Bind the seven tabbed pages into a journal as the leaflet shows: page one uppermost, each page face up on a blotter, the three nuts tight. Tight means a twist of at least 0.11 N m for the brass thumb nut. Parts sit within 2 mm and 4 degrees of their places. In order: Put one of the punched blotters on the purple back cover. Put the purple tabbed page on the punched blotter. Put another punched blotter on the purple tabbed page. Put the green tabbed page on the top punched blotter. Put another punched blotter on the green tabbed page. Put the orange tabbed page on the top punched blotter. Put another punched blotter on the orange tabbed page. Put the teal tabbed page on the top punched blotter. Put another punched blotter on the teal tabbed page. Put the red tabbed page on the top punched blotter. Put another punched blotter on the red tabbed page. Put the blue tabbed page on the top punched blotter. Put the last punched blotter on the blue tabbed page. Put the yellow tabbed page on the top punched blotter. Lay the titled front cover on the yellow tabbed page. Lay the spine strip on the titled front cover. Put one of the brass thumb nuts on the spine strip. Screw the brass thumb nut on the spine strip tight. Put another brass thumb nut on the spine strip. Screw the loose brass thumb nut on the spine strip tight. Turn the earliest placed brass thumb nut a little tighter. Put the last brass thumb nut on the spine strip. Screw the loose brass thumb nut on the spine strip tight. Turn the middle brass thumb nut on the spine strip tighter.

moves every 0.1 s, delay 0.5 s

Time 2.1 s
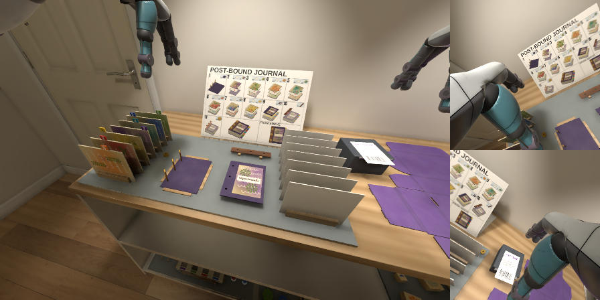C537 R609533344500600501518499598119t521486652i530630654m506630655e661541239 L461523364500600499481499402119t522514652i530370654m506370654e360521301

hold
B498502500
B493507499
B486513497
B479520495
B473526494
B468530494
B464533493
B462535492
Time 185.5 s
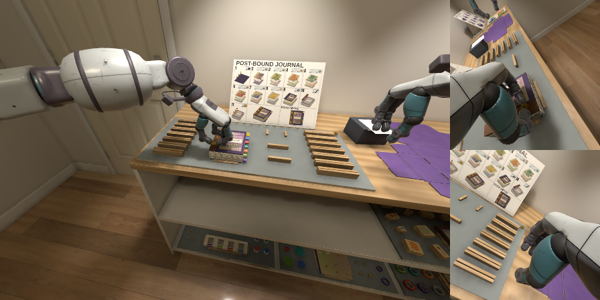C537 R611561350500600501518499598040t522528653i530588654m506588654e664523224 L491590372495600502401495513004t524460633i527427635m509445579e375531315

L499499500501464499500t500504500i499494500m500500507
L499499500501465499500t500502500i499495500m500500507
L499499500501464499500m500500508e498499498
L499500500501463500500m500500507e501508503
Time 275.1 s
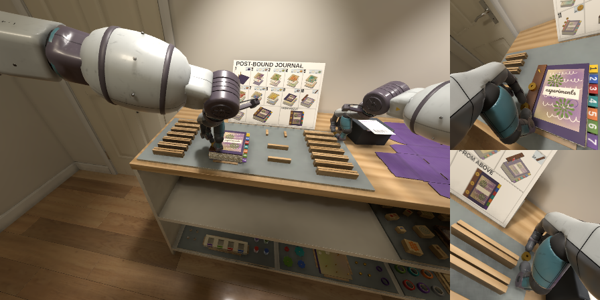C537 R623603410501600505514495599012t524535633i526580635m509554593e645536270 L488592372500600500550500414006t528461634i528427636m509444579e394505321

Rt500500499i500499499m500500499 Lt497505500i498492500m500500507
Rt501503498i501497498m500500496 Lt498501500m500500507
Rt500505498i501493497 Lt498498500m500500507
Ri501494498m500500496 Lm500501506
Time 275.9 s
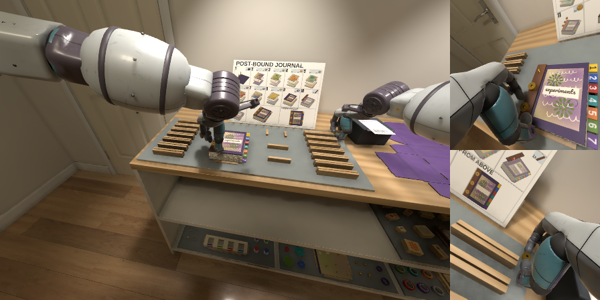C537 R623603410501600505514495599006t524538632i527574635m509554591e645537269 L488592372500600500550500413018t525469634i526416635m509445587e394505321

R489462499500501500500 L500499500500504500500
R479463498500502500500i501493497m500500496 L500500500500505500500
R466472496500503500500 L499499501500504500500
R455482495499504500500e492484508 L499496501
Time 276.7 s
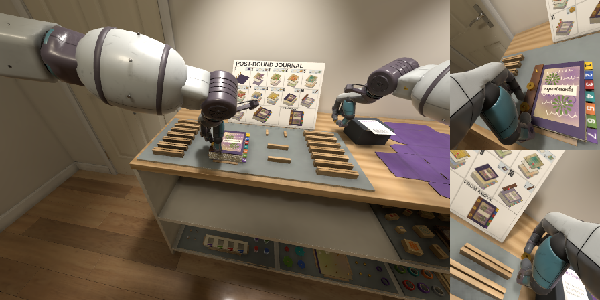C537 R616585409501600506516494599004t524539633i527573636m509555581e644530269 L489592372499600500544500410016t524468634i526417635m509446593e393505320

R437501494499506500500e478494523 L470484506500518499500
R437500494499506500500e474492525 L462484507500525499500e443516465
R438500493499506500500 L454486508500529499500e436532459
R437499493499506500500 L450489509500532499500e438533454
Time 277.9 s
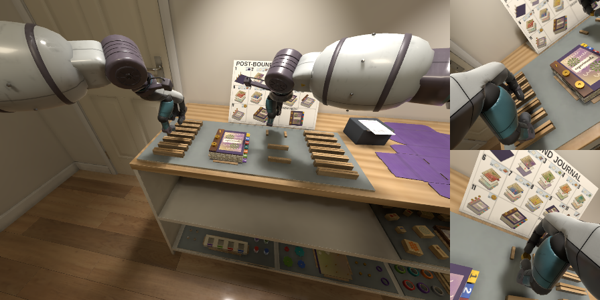C537 R543582400501600505541495591005t524539633i527573636m509556579e618519293 L455576379499600500467499406016t524468634i526417635m509446593e351520291

R450504494500505500500 L484496504500511499500
R461506495500503500500 L493499501499505500500
R472507497500502500500
R485506498
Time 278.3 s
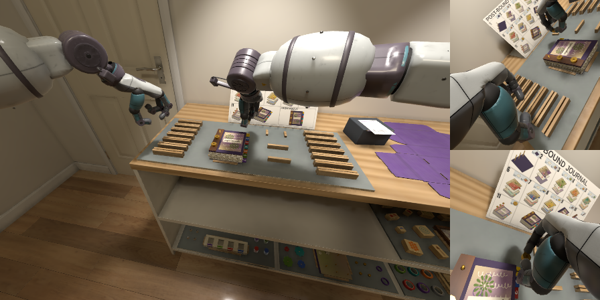C537 R519582397502600504548496588005t524539633i527573636m509556579e602518303 L437572382500600500432500426016t524468634i526417635m509446593e343526280

R494505499
R499502500
hold
hold
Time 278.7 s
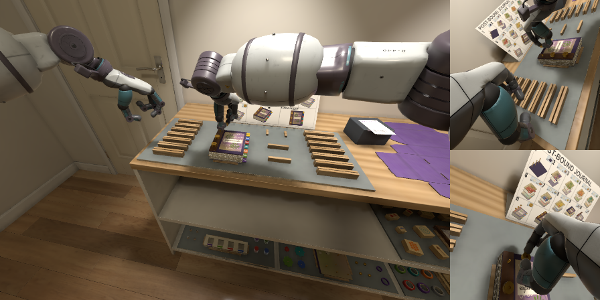C537 R500584395502600503553496585005t524539633i527573636m509556579e584518310 L431570383501600499422500437016t524468634i526417635m509446593e342527278

hold
hold
hold
hold
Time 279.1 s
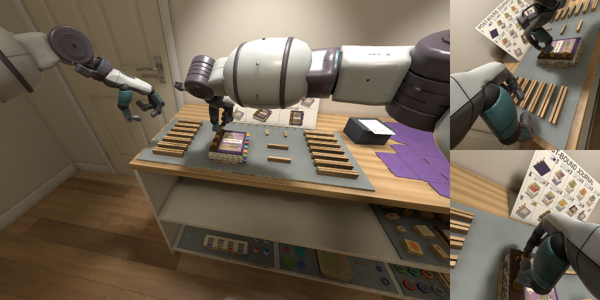C537 R497586395502600503554496584005t524539633i527573636m509556579e580519312 L431570383500600499422500437016t524468634i526417635m509446593e341527279

L499500501
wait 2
R499501500
R497503503
R494505507
R495505506 L500500500
R498505502
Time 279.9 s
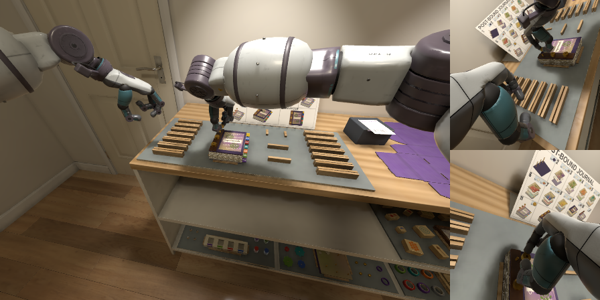C537 R497586395502600504554496584005t524539633i527573636m509556579e581519312 L431570383500600499422500437016t524468634i526417635m509446593e342527279

R500504500
R501504499
R500503500
R500503500
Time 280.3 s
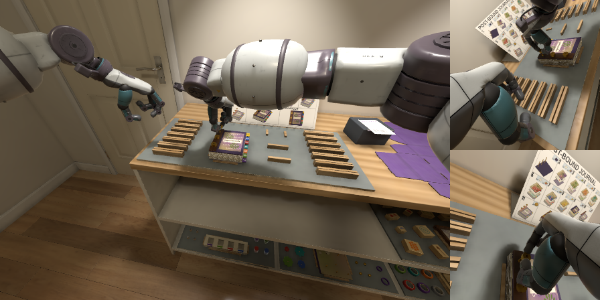C537 R495587397502600503554496584005t524539633i527573636m509556579e579520312 L431570383500600499422500437016t524468634i526417635m509446593e342527279

R500502500
R500503500
R500503500
R500503500
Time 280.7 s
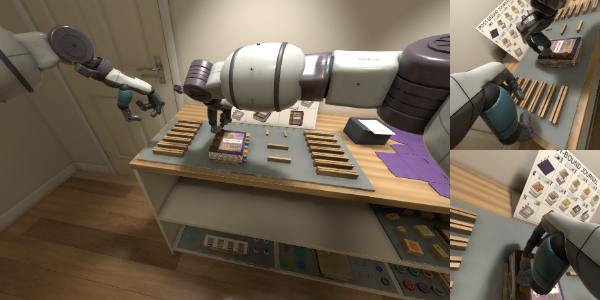C537 R495589397502600503554496584005t524539633i527573636m509556579e578521313 L431570383500600499422500437016t524468634i526417635m509446593e342527279

hold
hold
hold
R500501500
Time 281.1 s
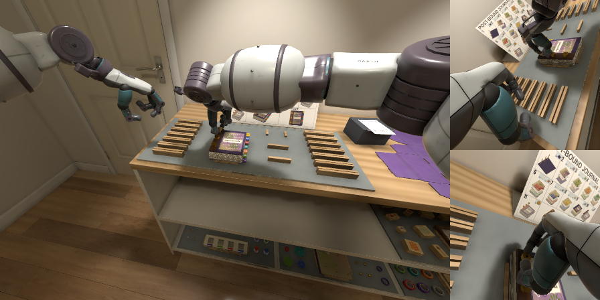C537 R495590397502600503554496584005t524539633i527573636m509556579e578521313 L431570383500600499422500437016t524468634i526417635m509446593e342527279

R500501500500504500500
R500501499500523500500
R499500499500542500500
R498500498500553499500e438503511
R498500498500551498500
R498499498500533498500
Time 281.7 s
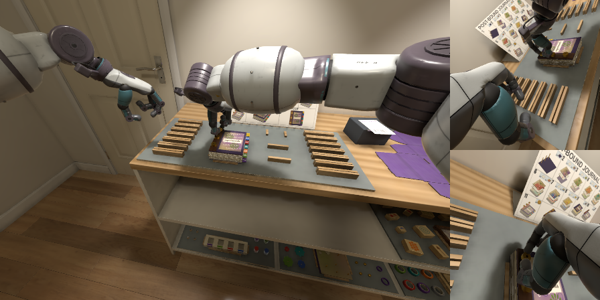C537 R495590397502600503554496584005t524539633i527573636m509556579e578522313 L431570383500600499422500437016t524468634i526417635m509446593e342527279

R499500499499513499500
hold
hold
R500499500t501505498i501495497 Lt500499500i500502500
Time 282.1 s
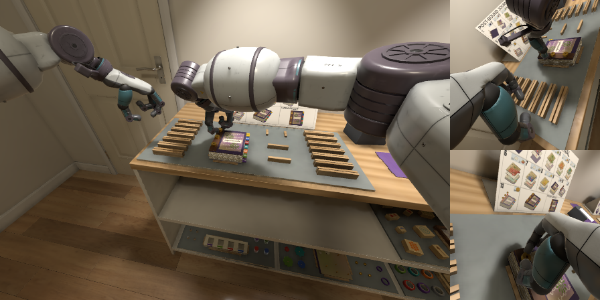C537 R495591396502600502588497548005t524539633i527572635m509556579e563524316 L431570383500600499422500437016t524468634i526417635m509446593e342527279

R500498500t500502499i500498499 Lt500499499i500502499
R500496500t500499500i500501500 Lt500497499i500504499m500500498
R501493499 Lt500500499i500501500m500500501
R503488498t500499500i500501500 L503500500500496500500t500499500i500502500m500500499
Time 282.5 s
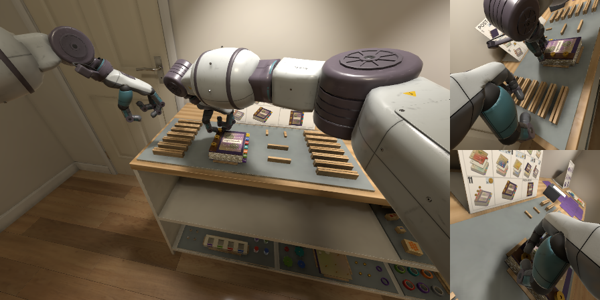C537 R494591396503600501598497520005t524539633i527572635m509556579e553526317 L431571383500600499422500437016t524468634i526417635m509446593e342527279

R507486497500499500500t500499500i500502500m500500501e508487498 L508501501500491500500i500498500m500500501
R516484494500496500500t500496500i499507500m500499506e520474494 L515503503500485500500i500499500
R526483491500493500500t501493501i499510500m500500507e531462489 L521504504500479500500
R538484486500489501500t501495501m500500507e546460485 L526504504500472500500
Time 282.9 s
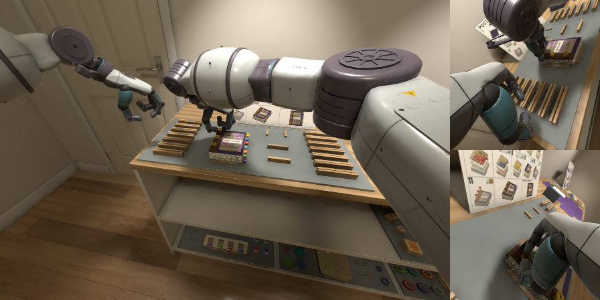C537 R495590396504600501598496520006t524538633i527573636m509556579e553526317 L431571383500600499422500437014t524466633i526419635m509446592e342527279

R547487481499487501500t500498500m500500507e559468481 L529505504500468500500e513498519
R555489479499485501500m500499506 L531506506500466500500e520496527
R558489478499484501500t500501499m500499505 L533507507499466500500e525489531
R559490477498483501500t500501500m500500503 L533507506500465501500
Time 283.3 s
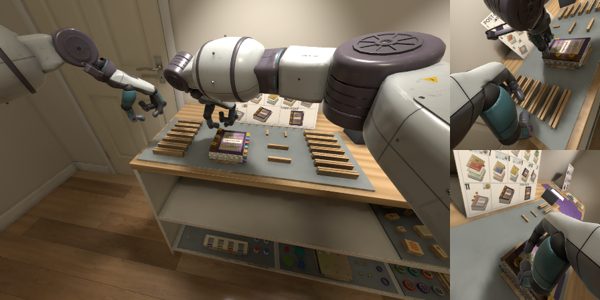C537 R498585394504600501597496523009t524536633i527576636m509555580e557519316 L434571384501600499431499428013t524465633i526419635m509446593e342526279

R559489477498483501500 L533506506500465501500
R558489477499483501500e570501460 L533505506500465501500e543483541
R558490477499483501500 L532506506499465501500e548484541
R559490477499483501500 L532507506499465501500e553484540
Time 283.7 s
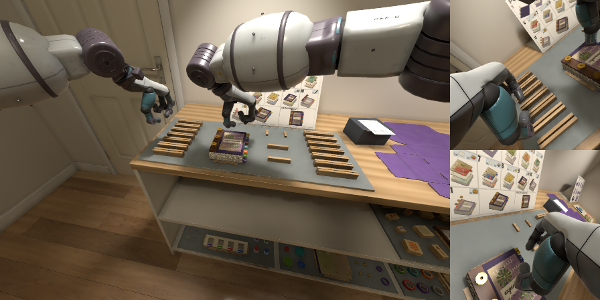C537 R516579387504600502591496540017t524532633i526584636m509554590e580505309 L445573386502600498468498405013t524465633i526419635m509446593e348524287

R560490477499483500500 L532508506499465501500
R559489477499483500500 L533506506499465501500e560487536
R558489477499484501500 L533506505499465501500e563487533
R558490477500484502500 L532507505498465502500e564492530
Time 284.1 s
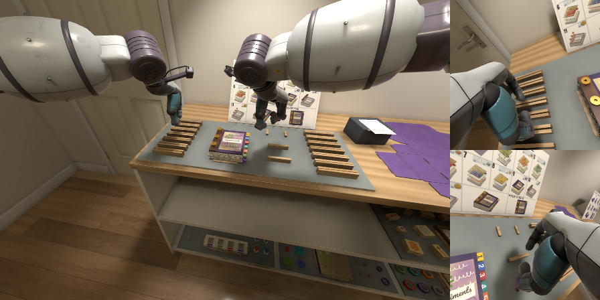C537 R540574378502600501579497562016t524533633i526584636m509554593e610502293 L458576389503600498518497402013t524465633i526419635m509446593e362517302

R558491476500483501500e545525437 L532508505498465501500e563495526
R559490477499483501500e540532438 L532508506498466501500e563492521
R558489478499483501500e533528439 L530507506499468501500e563482514
R553491479499485501500e524521446 L526510504499473501500e555484509
